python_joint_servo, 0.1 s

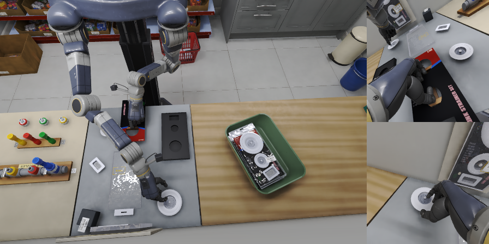R joints -12 63 -54 36 36 -39 55, 686 148 54, 5 50 -86, 100 -1 5, 22, tips 15 21 124, 15 73 125, 6 43 74, -10 40 66, -22 39 60. L joints 24 -17 -69 120 -33 -77 40, 320 -19 15, 1 -17 -98, -100 -1 0, 25, tips 16 -19 107, 16 -74 108, 7 -44 73, -10 -40 65, -21 -39 59. Torso joints 597. Base. Camera 809 203 951, -45 4 -89, 5 100 2
right.servo_j([-0.202, 1.107, -0.944, 0.630, 0.636, -0.678, 0.966])
right.gripper.move(0.022)
right.move_thumb(0.015, 0.021, 0.124)
right.move_index(0.015, 0.073, 0.125)
right.move_middle(0.006, 0.043, 0.074)
right.move_ring(-0.010, 0.040, 0.066)
right.move_little(-0.022, 0.039, 0.060)
left.servo_j([0.415, -0.301, -1.199, 2.095, -0.576, -1.350, 0.694])
left.gripper.move(0.025)
left.move_thumb(0.016, -0.019, 0.107)
left.move_index(0.016, -0.074, 0.108)
left.move_middle(0.007, -0.044, 0.073)
left.move_ring(-0.010, -0.040, 0.065)
left.move_little(-0.021, -0.039, 0.059)
torso.move(0.597)
base.move(0.000, 0.000, 0.000)

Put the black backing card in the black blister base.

left.gripper.move(0.023)
left.move_thumb(0.017, -0.019, 0.107)
left.move_middle(0.006, -0.044, 0.074)
left.move_ring(-0.010, -0.040, 0.066)
left.move_little(-0.021, -0.039, 0.060)
